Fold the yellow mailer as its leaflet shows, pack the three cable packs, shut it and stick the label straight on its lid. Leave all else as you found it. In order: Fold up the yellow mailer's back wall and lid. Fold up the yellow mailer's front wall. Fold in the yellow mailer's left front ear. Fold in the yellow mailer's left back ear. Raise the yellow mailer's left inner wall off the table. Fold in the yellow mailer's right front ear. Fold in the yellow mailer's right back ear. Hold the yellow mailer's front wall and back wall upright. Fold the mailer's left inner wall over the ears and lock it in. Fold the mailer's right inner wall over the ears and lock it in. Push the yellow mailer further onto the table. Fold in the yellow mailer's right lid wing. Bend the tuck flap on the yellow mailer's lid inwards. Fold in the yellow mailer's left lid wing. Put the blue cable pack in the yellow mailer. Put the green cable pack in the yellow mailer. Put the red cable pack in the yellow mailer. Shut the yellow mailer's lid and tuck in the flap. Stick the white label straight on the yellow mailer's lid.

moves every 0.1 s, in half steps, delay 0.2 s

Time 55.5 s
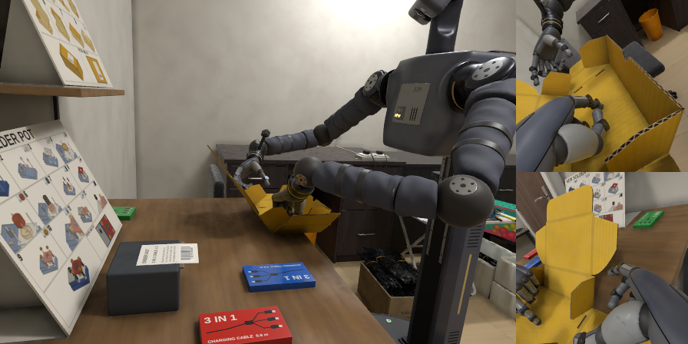C513 R506573523543555428414500449096t525495624i523626611m504590617r487569613l475549596e575536606 L530586470498600509527510404000t532422595i529390621m505460564r490463559l478462555e595540391

Rt495493493m500510495r501513493l499522482
Rl501508491
hold
Rt499500499
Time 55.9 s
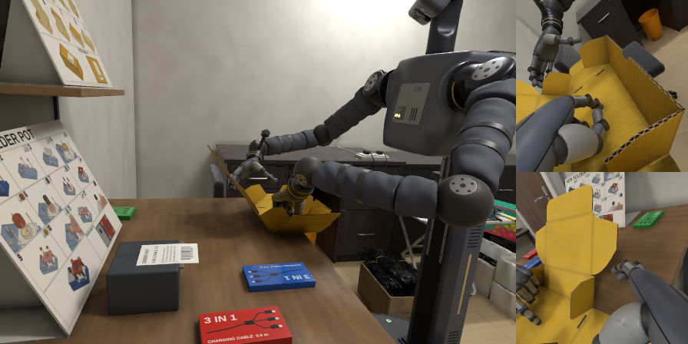C513 R506573523543555428414500449096t517464607i521630607m504628610r487630605l469622587e575536606 L530586470498600509527510404000t532422595i529390621m505460564r490463559l478462555e595540391

Rt499500499 Li497524505
R500508484500502500500
R504524454497504497500 Li497525505
R509534434493506496500
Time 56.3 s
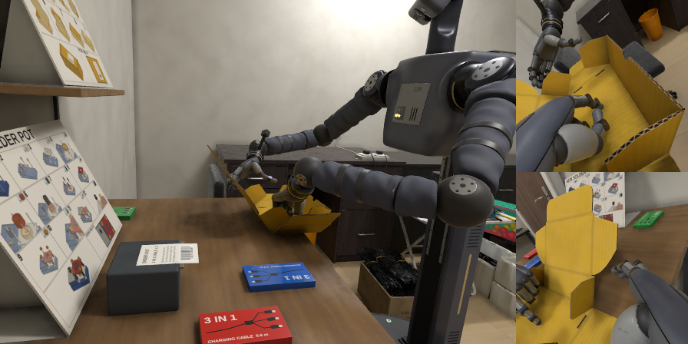C513 R506573523543555428414500449096t515464607i521630607m504630608r487631605l469625583e575536606 L530586470498600509527510404000t532422595i529390621m505460564r490463559l478462555e595540391

R514528437493506497500
R522520454492506500500
R531514474488506503500
R541514491485504507500 Li496525506
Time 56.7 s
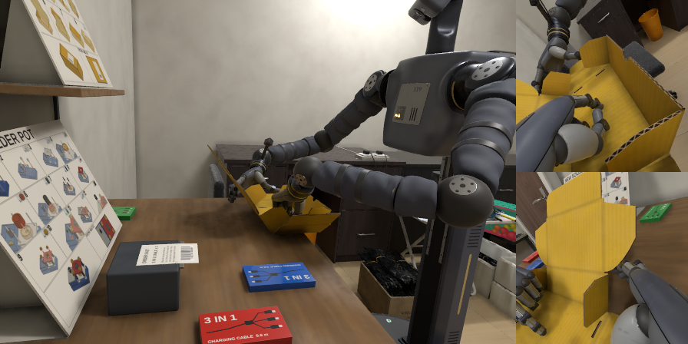C513 R509578510541551424412500453096t515464606i521630607m504631608r487631605l469625583e576542601 L530586470498600509527510404000t532422595i529390621m505460564r490463559l478462555e595540391

R545514500484504510500
R539514501481506508500
R528510496482514504500
R519504492483518496500i501499501 Li497524505
